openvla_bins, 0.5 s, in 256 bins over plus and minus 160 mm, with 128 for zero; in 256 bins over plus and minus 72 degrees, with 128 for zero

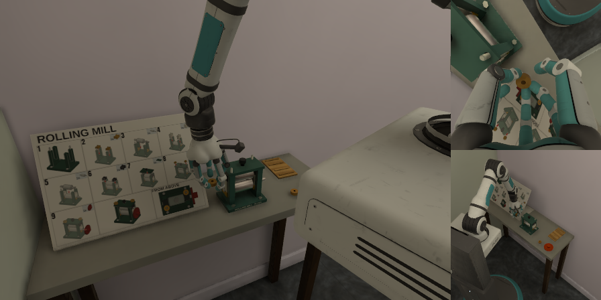R -44 91 773, 10 86 50, -92 27 -28, 19, tips 0 -25 147, 35 -11 146, 8 11 148, -8 12 147, -37 -12 146. Base. Camera 1364, 0 -89 -46

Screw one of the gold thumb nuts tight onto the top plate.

143 103 125 128 96 111 7 128 128 128 128 128 128 128 128 128 128 128 128 128 128 128 128 128 128
